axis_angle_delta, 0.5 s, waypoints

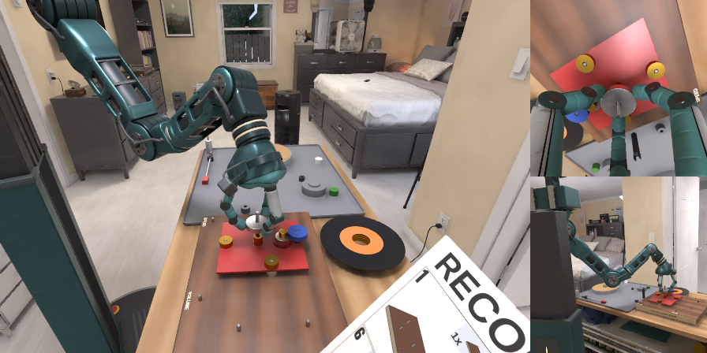R 305 -461 106, -2 -1 -100, -9 100 -1, 38, tips 0 -28 152, 24 14 152, -23 13 152. Base. Camera 115 -830 423, 43 77 -47, 87 -49 -1

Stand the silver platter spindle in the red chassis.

position: 0.0 0.0 -1.4; gripper: 2.3; thumb: 0.0 1.2 -0.5; index: -1.5 -0.8 -0.7; middle: 1.5 -0.8 -0.7
base: 0.0 0.0 0.0
